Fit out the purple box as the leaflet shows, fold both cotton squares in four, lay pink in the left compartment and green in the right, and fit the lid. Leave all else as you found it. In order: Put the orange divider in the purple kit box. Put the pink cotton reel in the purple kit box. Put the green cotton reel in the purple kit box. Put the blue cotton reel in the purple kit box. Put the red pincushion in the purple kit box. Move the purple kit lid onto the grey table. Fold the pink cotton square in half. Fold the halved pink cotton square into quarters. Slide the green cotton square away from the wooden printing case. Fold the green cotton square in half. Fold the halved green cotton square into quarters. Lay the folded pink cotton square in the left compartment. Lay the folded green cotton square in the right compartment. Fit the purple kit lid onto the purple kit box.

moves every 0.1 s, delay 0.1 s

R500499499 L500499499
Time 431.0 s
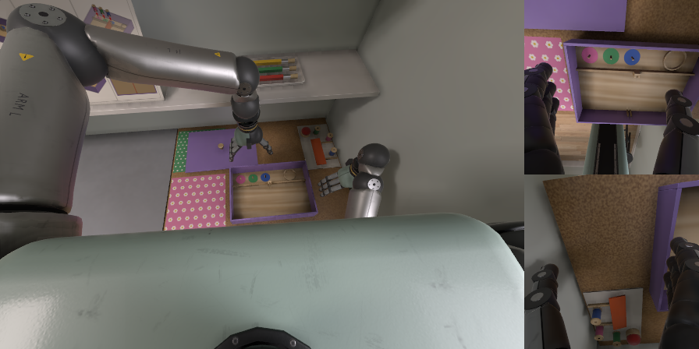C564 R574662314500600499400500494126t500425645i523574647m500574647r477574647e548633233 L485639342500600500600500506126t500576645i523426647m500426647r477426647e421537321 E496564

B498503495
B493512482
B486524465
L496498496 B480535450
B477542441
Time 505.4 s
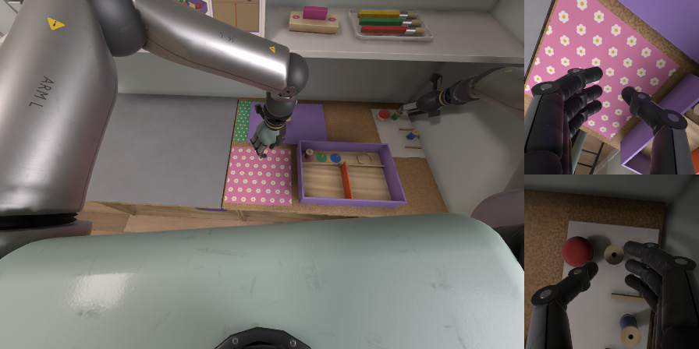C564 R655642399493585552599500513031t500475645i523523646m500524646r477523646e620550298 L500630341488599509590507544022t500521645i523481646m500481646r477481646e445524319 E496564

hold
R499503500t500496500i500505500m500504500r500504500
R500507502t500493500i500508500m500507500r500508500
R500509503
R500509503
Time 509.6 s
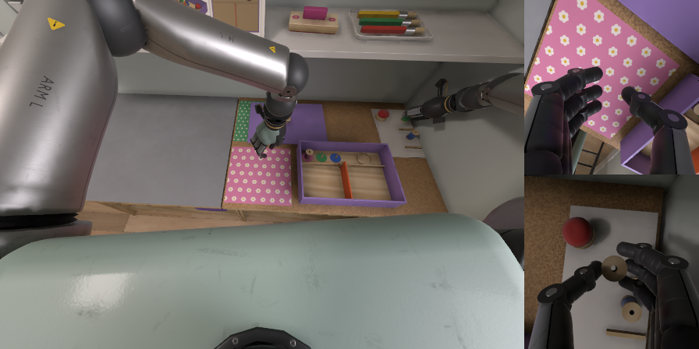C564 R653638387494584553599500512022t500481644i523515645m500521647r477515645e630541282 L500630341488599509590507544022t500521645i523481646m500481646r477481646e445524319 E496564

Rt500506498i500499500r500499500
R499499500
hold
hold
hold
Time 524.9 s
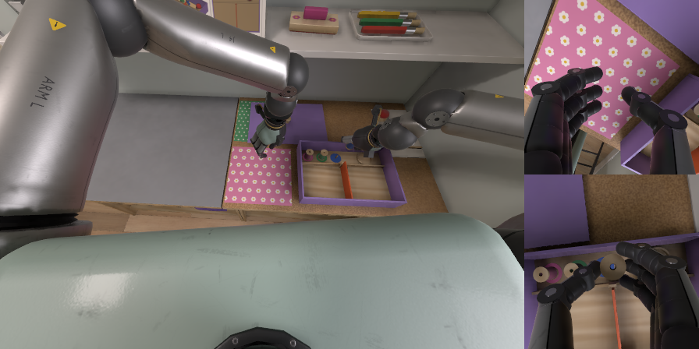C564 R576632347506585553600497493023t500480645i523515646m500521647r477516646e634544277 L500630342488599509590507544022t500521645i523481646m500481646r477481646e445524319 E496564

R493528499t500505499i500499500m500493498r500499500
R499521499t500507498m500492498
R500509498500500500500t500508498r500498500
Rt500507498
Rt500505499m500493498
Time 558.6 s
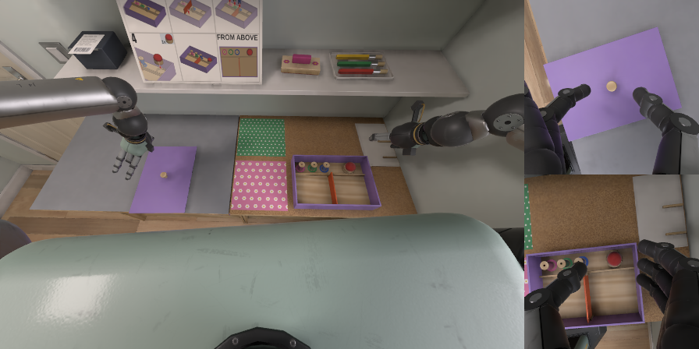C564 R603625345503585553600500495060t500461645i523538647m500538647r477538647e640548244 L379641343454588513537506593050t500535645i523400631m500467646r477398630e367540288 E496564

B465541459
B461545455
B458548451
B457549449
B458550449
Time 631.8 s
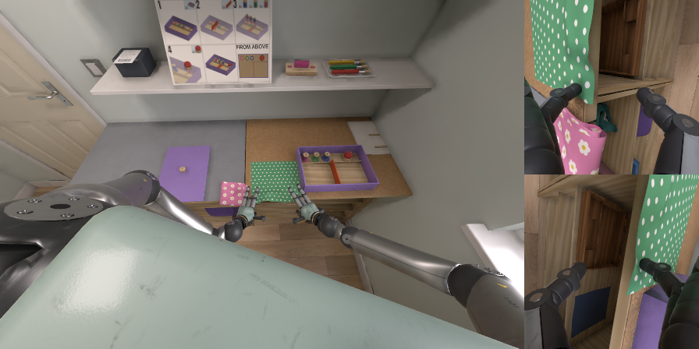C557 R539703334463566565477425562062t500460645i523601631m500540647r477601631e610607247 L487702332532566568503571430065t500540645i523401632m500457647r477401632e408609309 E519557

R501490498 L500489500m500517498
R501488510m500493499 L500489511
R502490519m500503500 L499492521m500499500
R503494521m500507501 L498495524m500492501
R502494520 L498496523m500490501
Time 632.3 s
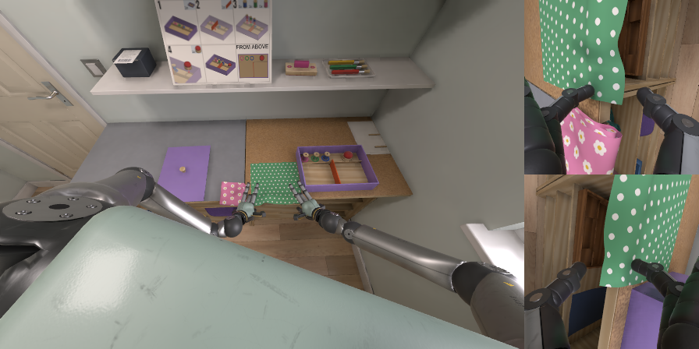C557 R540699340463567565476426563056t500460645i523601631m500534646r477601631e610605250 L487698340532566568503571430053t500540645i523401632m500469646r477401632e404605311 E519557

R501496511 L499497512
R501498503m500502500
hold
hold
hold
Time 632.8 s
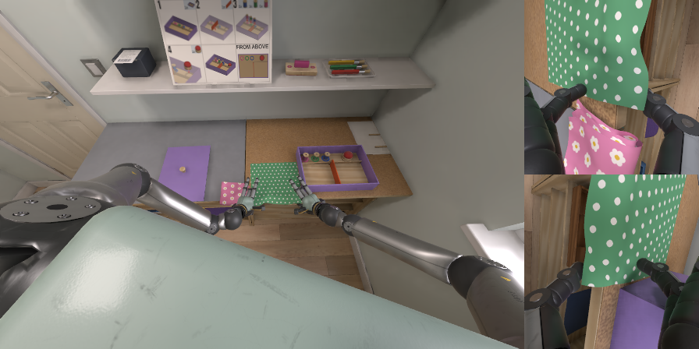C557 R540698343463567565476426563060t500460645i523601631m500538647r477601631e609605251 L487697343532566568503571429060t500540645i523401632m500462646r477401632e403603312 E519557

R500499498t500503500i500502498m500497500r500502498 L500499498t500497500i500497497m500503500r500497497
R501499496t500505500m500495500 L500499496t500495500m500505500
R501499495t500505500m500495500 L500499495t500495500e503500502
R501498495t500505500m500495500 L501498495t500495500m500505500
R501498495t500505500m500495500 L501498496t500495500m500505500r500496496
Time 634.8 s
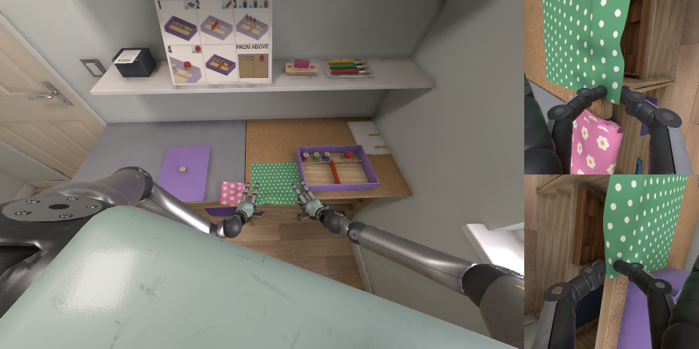C557 R543697336463567565476426563002t500488645i523600631m500508647r477600632e613603247 L487696335532566568503571429008t500514645i523402633m500489647r477402633e404605310 E519557

Rt500506499 Lt500495500m500505500
Rt500506499m500493499 Lt500495500m500505500
Rt500507499 Lt500495500m500505500
R501498499t500505498i500502498m500492496 L500498499t500494500m500506500
R501491499499503503500t500510496i500499500m500485493r500500499 L500491499t500493499m500507499
R501484499497506506500t500514493i500496503m500478489r500497503 L499484499t500496498m500504498
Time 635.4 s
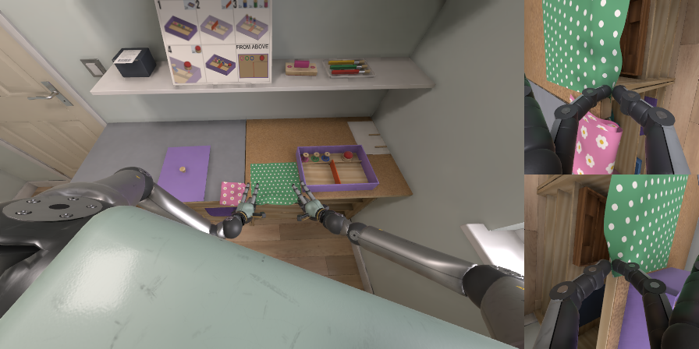C557 R543697335463567565477426563000t500491646i523600632m500507649r477600632e614603246 L487695335532566568503571429000t500509646i523402633m500492648r477402633e404605310 E519557

R500481498496506506500i500494504m500478489r500494505 L499481498t500491496i500497497m500512495r500497497e496492506
R500480498496506506500i500495503r500494504 L499480498t500487494i500500499m500518491r500499500
R500480499497507507500i500497502r500494504 L499481499t500485493i500503503m500522489r500503502
R500483498496506506500r500495503 L499482499i500505504r500505504
R500489499498504503500r500493504 L500489499i500505503r500506505
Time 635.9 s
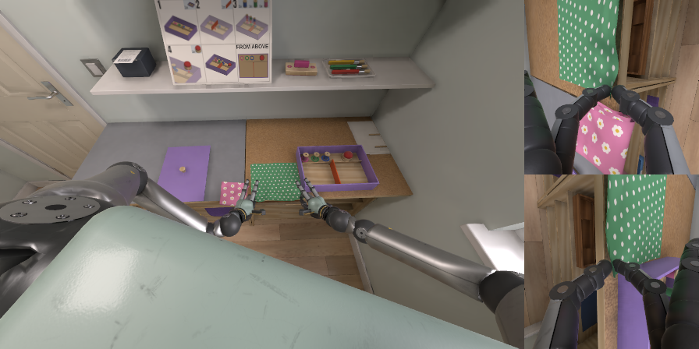C557 R543687335463566565494428570000t500492646i523587641m500507649r477591638e618599243 L486685335532566568503571429000t500509646i523405636m500492648r477404635e400601312 E519557

R500495499500501501500i500502499r500493504 L500496499i500505503r500507505
Rr500493504 Li500504502r500505503
R500499500r500494503 Li500507504r500503502
Li500507504r500504502
Rr500496502 Li500507504r500505503
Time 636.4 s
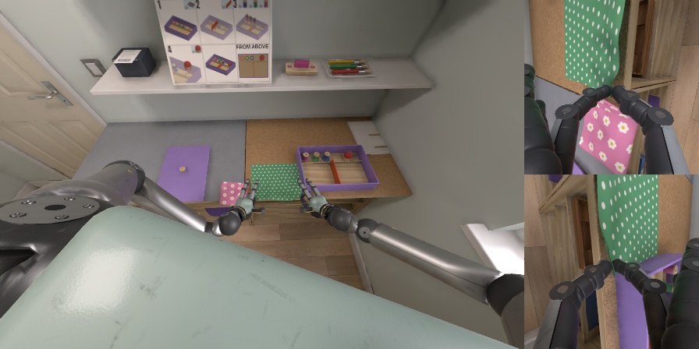C557 R543685335463566565497429570000t500492646i523588640m500507649r477582644e618599242 L486684335532566568503571429000t500509646i523413641m500492648r477411640e400601312 E519557

Rr500497501 Li500505503
Li500504502r500504502
hold
hold
Li500502500r500503501
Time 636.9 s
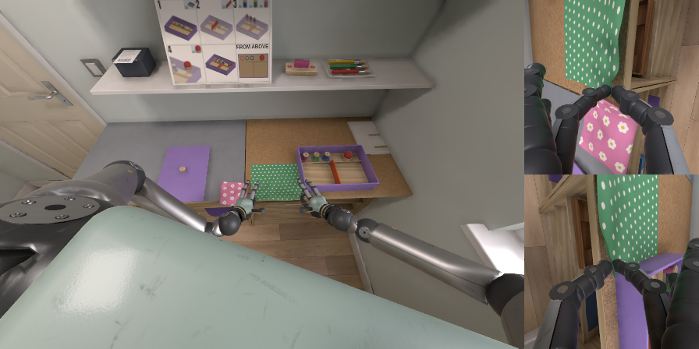C557 R543685335463566565497429570000t500492646i523589640m500507649r477578645e618599242 L486684334532566568503571429000t500509646i523420645m500492648r477418643e400601312 E519557

hold
Li500501500r500503501
Lr500502501
hold
hold
hold
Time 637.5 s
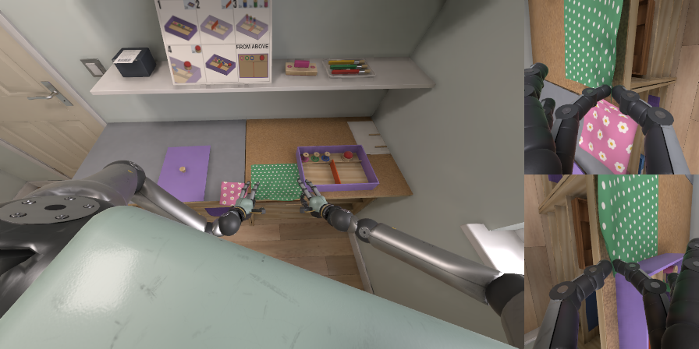C557 R543685335463566565497429570000t500492646i523589640m500507649r477578645e618599242 L486684334532566568503571429000t500509646i523422645m500492648r477422645e400601312 E519557

hold
hold
hold
hold
hold
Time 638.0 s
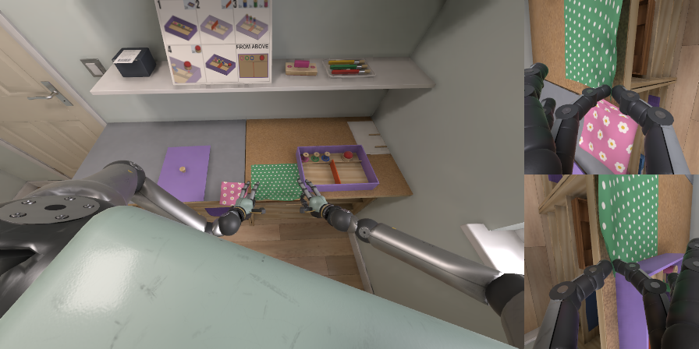C557 R543685335463566565497429570000t500492646i523589640m500507649r477578645e618599242 L486684335532566568503571429000t500509646i523422645m500492648r477422645e400601312 E519557

hold
hold
hold
hold
hold
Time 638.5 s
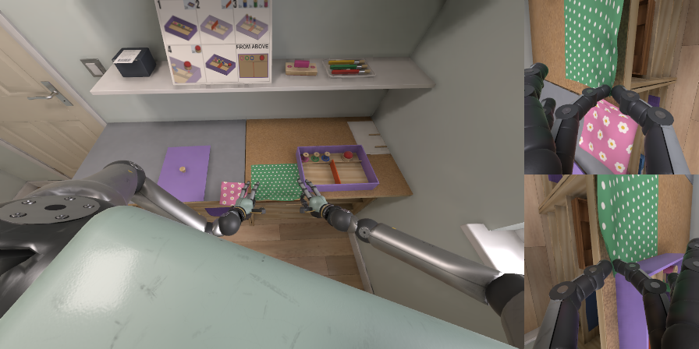C557 R543685335463566565497429570000t500492646i523589640m500507649r477578645e618599242 L487684334532566568503571429000t500509646i523422645m500492648r477422645e400601312 E519557

hold
hold
hold
hold
hold
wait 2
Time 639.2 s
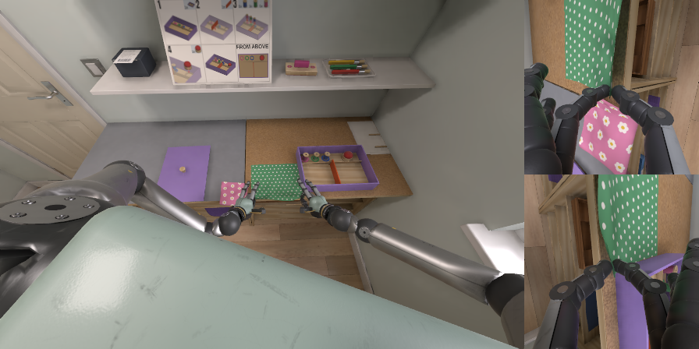C557 R543685335463566565497429570000t500492646i523589640m500507649r477578645e618599242 L486684334532566568503571429000t500509646i523422645m500492648r477422645e400601312 E519557

hold
hold
hold
hold
hold
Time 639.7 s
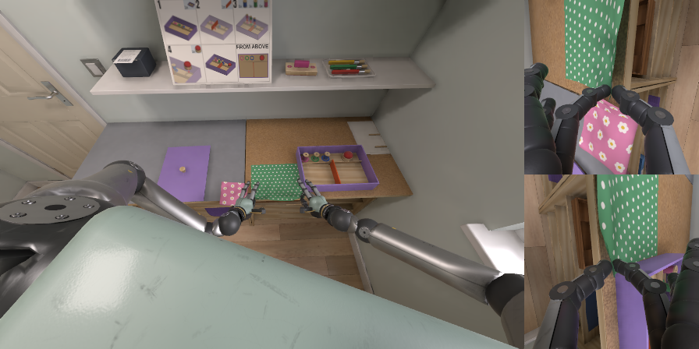C557 R543685335463566565497429570000t500492646i523589640m500507649r477578645e618599242 L486684334532566568503571429000t500509646i523422645m500492648r477422645e400601312 E519557

hold
hold
hold
hold
hold
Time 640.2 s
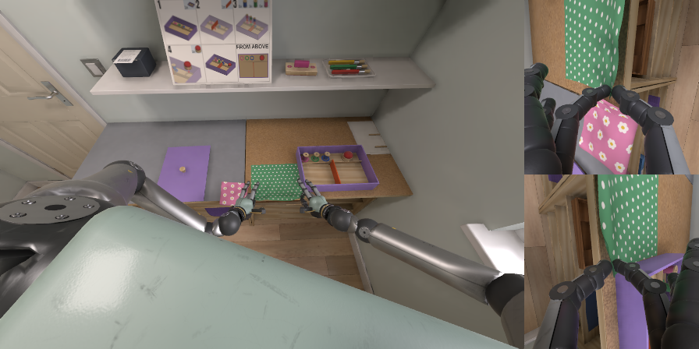C557 R543685335463566565497429570000t500492646i523589640m500507649r477578645e618599242 L486684334532566568503571429000t500509646i523422645m500492648r477422645e400601312 E519557

R500489498500503500500e503495501 L500489510500502500500
R499478496500506500500e507492498 L500478522500505500500
R498468495500508500500 L501468533500508500500
R495463495500509500500 L502463537500509500500e473454511
R494460496500509500500 L503460539499509500500e477454509
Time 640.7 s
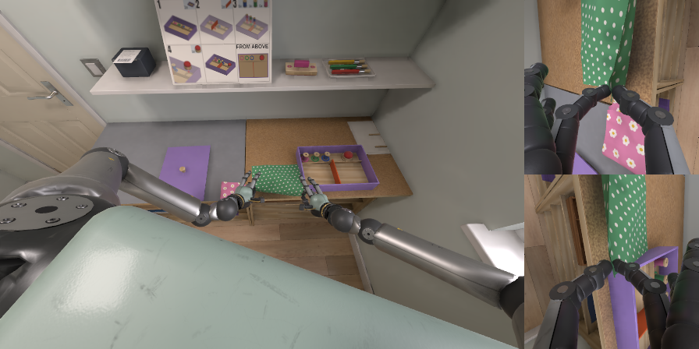C557 R543675334469567568504429571000t500492646i523589640m500507649r477578645e621597241 L487674345537566565496571430000t500509646i523422645m500492648r477422645e394591315 E519557

R492461496500509500500 L505460539499510499500e482458507
R491462496500510500500 L508461539499510499500
R490463496500510500500 L510462538499510500500
R488465497501510500500 L512465536499510501500
R486469497501510500500e492505514 L515469534500510500500
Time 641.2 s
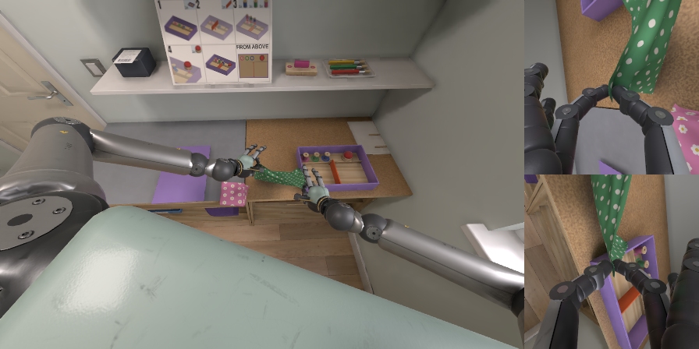C557 R538654332482567572516429569000t500492646i523589640m500507649r477578645e622595241 L492653366549566557484571431000t500509646i523422645m500492648r477422645e386571319 E519557

R486473498500510500500e488507517 L518473532500510500500
R486477499500510500500e485511516 L520476529499510500500
R485480499500510500500e481515515 L522479527499510500500
R485482500500510500500 L523481525500510500500
R484483502500509499500 L525483522500510500500
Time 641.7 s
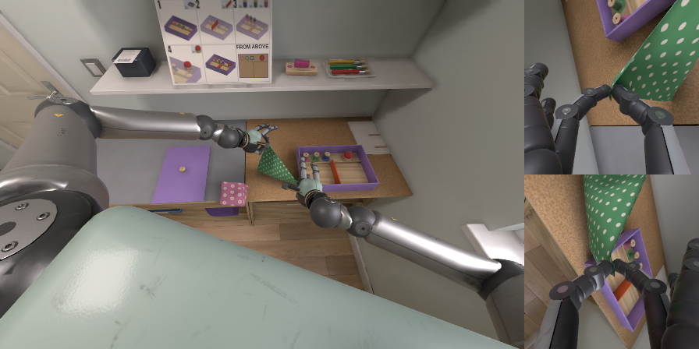C557 R530640332497567575531430564000t500492645i523589640m500508649r477578645e613601250 L504639384559567545470570436000t500509646i523422645m500492648r477422645e393563327 E519557

R483483504500510499500 L527483521500509500500e525492517
R484484505501510500500 L526484518500509500500e525490516
R482486506501509500500 L523485516500509500500e523494513
R478497504499507500500 L507496510499507501500e512500506
R473509501498504501500 L489509503e500502500
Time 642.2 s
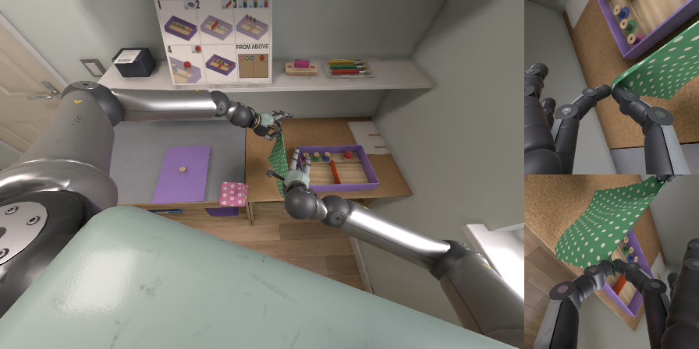C557 R520634335510567574540430559000t500492645i523589640m500508649r477578645e598608261 L515633393565567534459570441000t500509646i523422645m500492648r477422645e403560334 E519557

R471516499498501501500 L477516499499501501500
R472518498498500502500 L473518498498500501500
R474519497498500502500 L474518497498500502500
R475519498498500502500 L475519497498500502500
R475520498498500502500 L475519497498500502500
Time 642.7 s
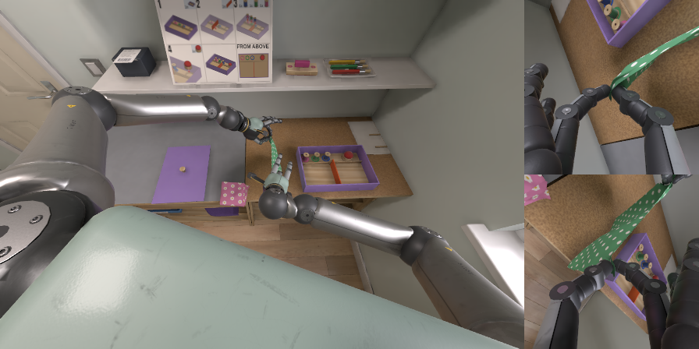C557 R505644335509570571543433561000t500492645i523589640m500508649r477578645e587609270 L502643393564570531457567439000t500509646i523422645m500492648r477422645e398561330 E519557

R474520497498499502500 L473520498498500502500
R474519497498499502500 L473519498497500501500
R474519498498500502500 L473519497497500501500
R474518498498500502500 L474519497498500502500e495502496
R474519497498500501500 L474519497498500502500e496501497
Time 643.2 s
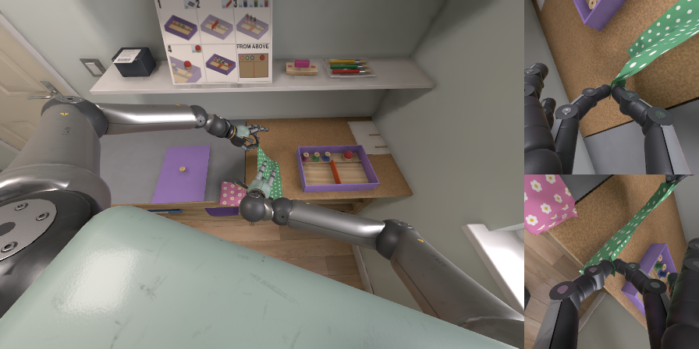C557 R491655335506573568545437563000t500492645i523589640m500508649r477578645e574611273 L487654392562573528455562436000t500509646i523422645m500492648r477422645e393564326 E519557

R475519497498500502500 L475518498498500502500
R474519497497499502500 L474519497498500502500
R474519498498499502500 L474519497498500502500
R477518498498500502500 L476518497498500502500
R491516498497500502500 L490516499498500502500
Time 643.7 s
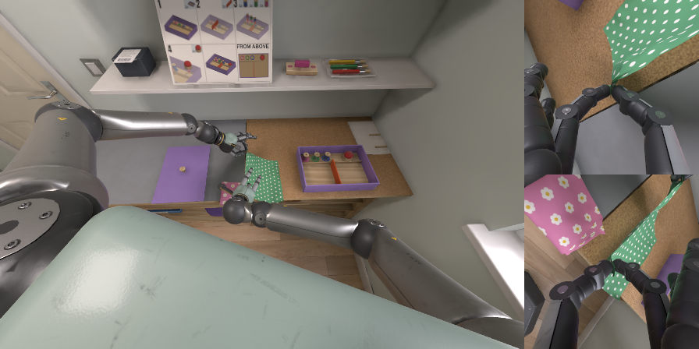C557 R477666334504576565547441566000t500492645i523589640m500508649r477578645e561614274 L473665392559576525453558434000t500509646i523422645m500492648r477422645e390566324 E519557

R506514499497500502500 L507514499497500502500
R520510500498500502500 L521509500497500502500
R527506500498500503500 L526505500498500502500
R528505500498499503500 L527505500498500502500
R526507500498499502500e520502489 L526507500e525505512
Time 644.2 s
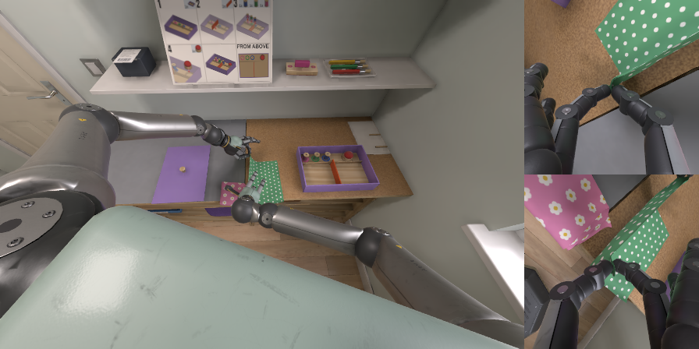C557 R486672335501579561549447569000t500492645i523589640m500508649r477578645e569617268 L482671392557579521451553431000t500509646i523422645m500492648r477422645e399569329 E519557

R524509500498500501500e518501491 L525509500498500501500
R524510501e517502490 L524509501
R524511500499500501500e516503488 L524510500499499502500
R522509500499500501500e514502489 L522509500499499502500
R514506499499500501500e508501494 L514505499
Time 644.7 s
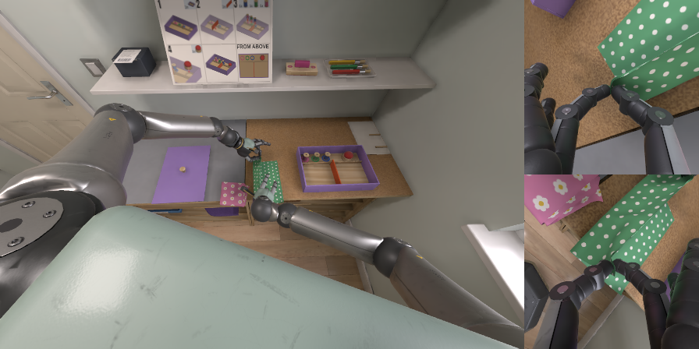C557 R498677335500581559550449570000t500492645i523589640m500508649r477578645e577618263 L494676393555581519450550429000t500509646i523422645m500492648r477422645e409573333 E519557

hold
hold
hold
hold
hold
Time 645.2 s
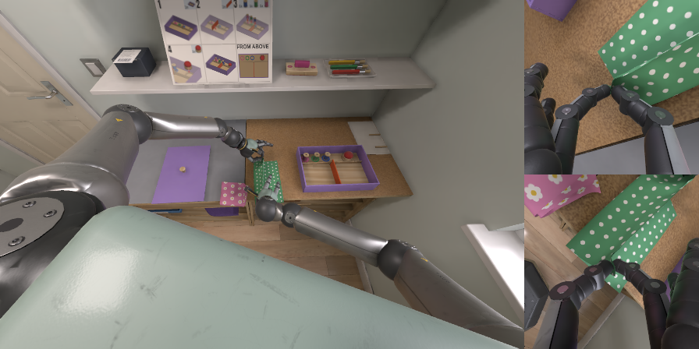C557 R499679335499581558550450571000t500492645i523589640m500508649r477578645e580618262 L496677393555581519450550429000t500509646i523422645m500492648r477422645e412574334 E519557

R503499498 L502498499
L502498499
hold
hold
hold
hold
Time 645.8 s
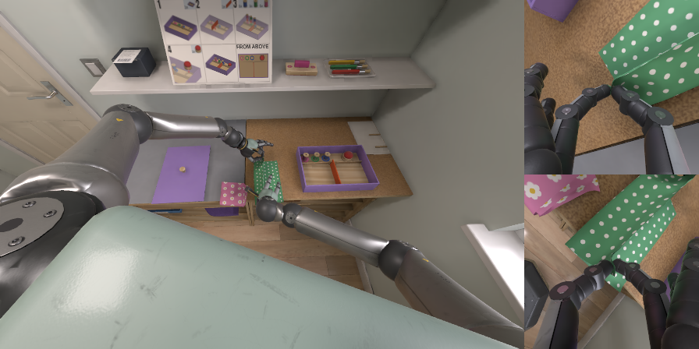C557 R500679335499581558550450571000t500492645i523589640m500508649r477578645e580618262 L496677393555581519450550429000t500509646i523422645m500492648r477422645e412574334 E519557

hold
hold
hold
hold
hold
hold
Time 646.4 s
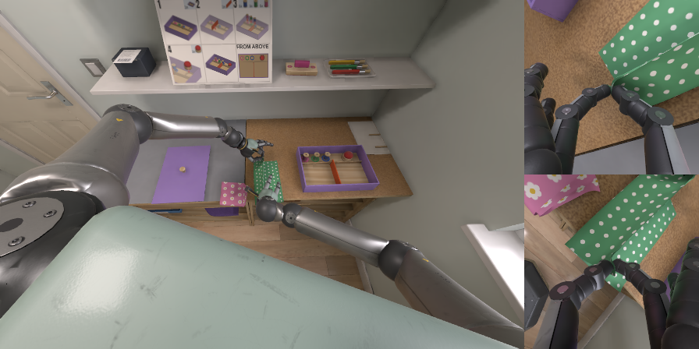C557 R500679335499581558550450571000t500492645i523589640m500508649r477578645e580618262 L496677393555581519450550429000t500509646i523422645m500492648r477422645e412574334 E519557

hold
hold
hold
R512503499499500501500 L510502499499500501500
R522506500497500502500 L519506500497500502500
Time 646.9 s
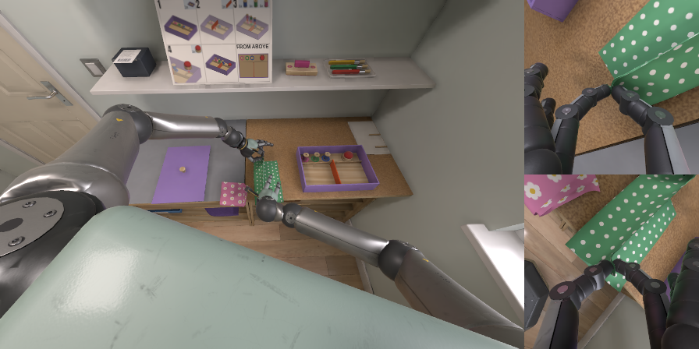C557 R502679335499582558550451571000t500492645i523589640m500508649r477578645e582618261 L497678393555582518450549429000t500509646i523422645m500492648r477422645e415574334 E519557

R528508500496499502500 L525508499496500502500
R528508500496499503500 L525507500497499503500
R527509501496499503500 L523508500497499503500
R524510501497499503500e508502488 L520509500496499503500
R516513500496500503500e504501493 L513512499496499503500
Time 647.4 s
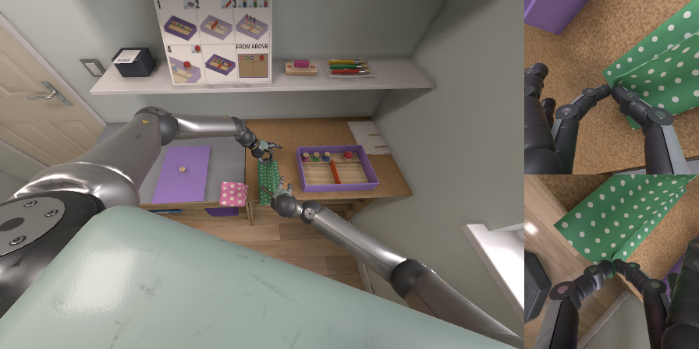C557 R515684336494585552551459575000t500492645i523589640m500508649r477578645e587621250 L509683394550586513449541425000t500509646i523422645m500492648r477422645e430578337 E519557

R509515500496500503500 L506514499496499503500
R502515500496499502500 L500515499496499503500
R499514499497499502500 L499514499497500502500
R499508499498500502500 L499508499
L499502498500500501500
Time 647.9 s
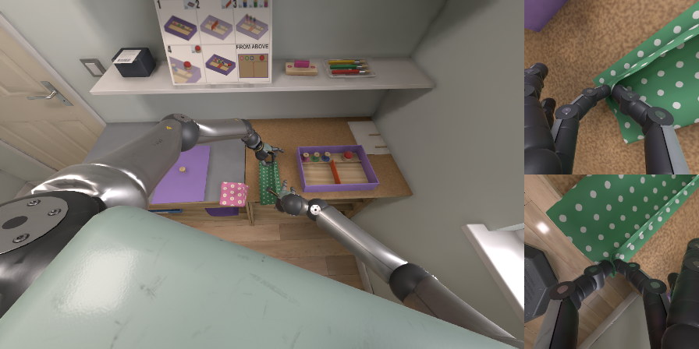C557 R517692336489588546552466578000t500492645i523589640m500508649r477578645e585622249 L511691394547588508448535422000t500509646i523422645m500492648r477422645e440583336 E519557

R500499499
L500498499500500500500
L500498499
hold
hold
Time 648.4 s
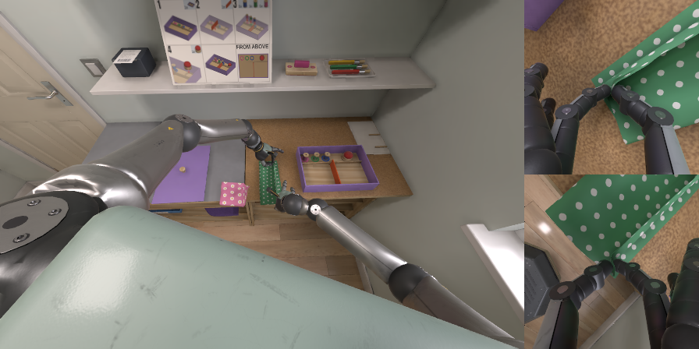C557 R517692336489588546553466578000t500492645i523589640m500508649r477578645e585622249 L510690394546588507447534422000t500509646i523422645m500492648r477422645e441582336 E519557

hold
L499499498
R499499499
L499500498
R500499499
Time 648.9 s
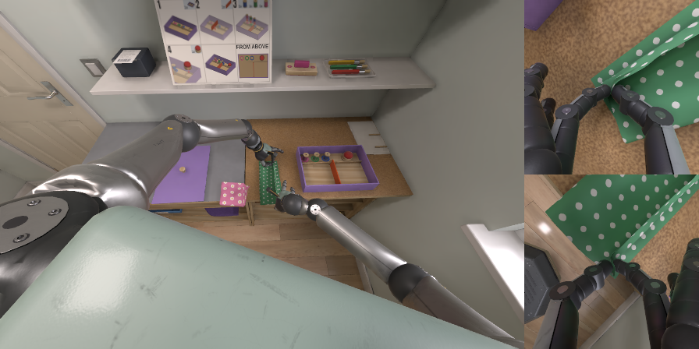C557 R517692336489588546553466578000t500492645i523589640m500508649r477578645e585622249 L510691394546588508448534422000t500509646i523422645m500492648r477422645e440583336 E519557

hold
hold
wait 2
Rt500509495i500502499m500482490r500503499 L500498499t500489494i500497499m500518491r500497499
Rt500497498i500505497m500497495r500512494 Lt500502498i500487493m500502496r500487493
Rt500484500i500511491m500514498r500518490 Lt500515499i500483490m500487498r500486492
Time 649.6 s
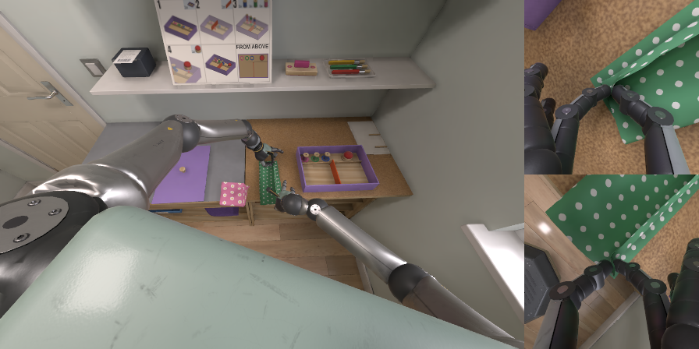C557 R517692336489588546553466578000t500492645i523589640m500508649r477580644e585622249 L510691394546588508448534422000t500509646i523420644m500492648r477420644e440583336 E519557

Rt500481500m500518498 Lt500518499i500480487m500482499r500481487
Rt500482500i500510492m500519500r500512491 Lt500517500i500486490m500481501r500485489
Rt500490500m500510500 Lt500510500m500490501
Lm500496500
Rt500499500r500504496 Lt500504500i500498498
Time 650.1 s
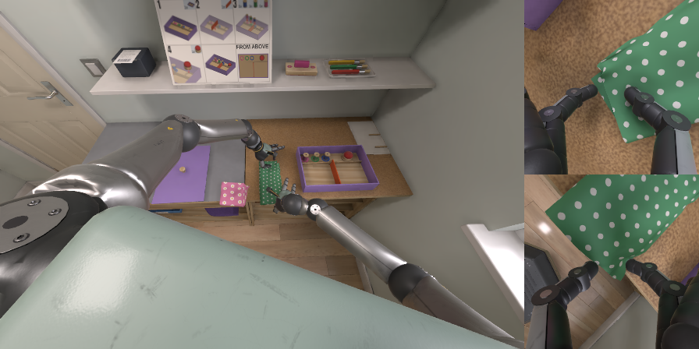C557 R517692336489588546553466578035t500473645i523602629m500526646r477598634e585622249 L510690394547588508448534422034t500525645i523399631m500474647r477398630e440582336 E519557

R502499499 L501499499
R504499500 L503499500t500504500
R506498500r500507494 L505499501
R508498499 L507499502
R509497499r500504496 L510499503t500501501
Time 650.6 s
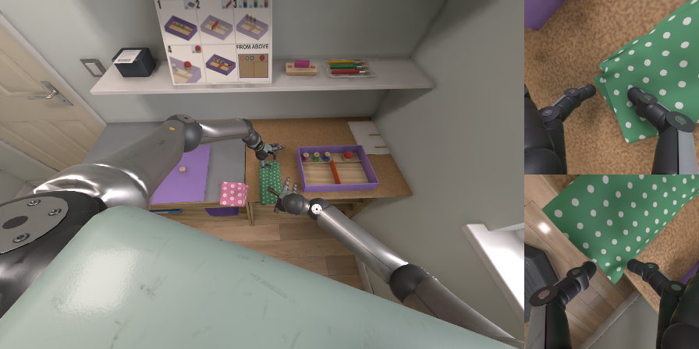C557 R519692336489588546553466578036t500473645i523603629m500526646r477600632e586622248 L511690395546588507447534422038t500529644i523399631m500474647r477398629e444583336 E519557

R511494500 L513498503
R512492500 L515497503
R512492499 L515496504t500499500
R512491499 L515495504t500498500
R513489499r500501500 L516494503
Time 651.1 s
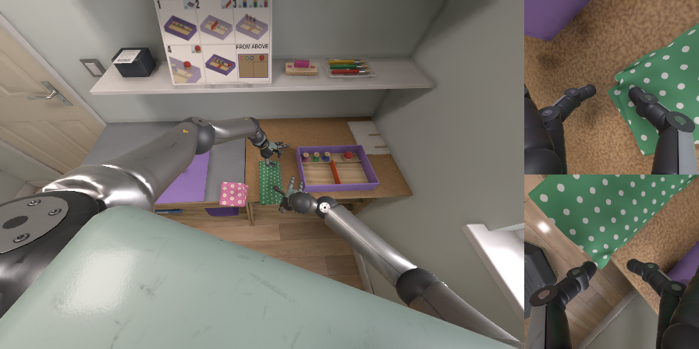C557 R525688336489588546553466578036t500473645i523603629m500526646r477602629e589621246 L518689397546588507447534422038t500529645i523399631m500474647r477398629e454584334 E519557

R513488499 L517492502
R513487499 L517488502e524498495
R513485500 L513480501
R512483501e504497502 L506472499
R509479500e502498504 L502467499
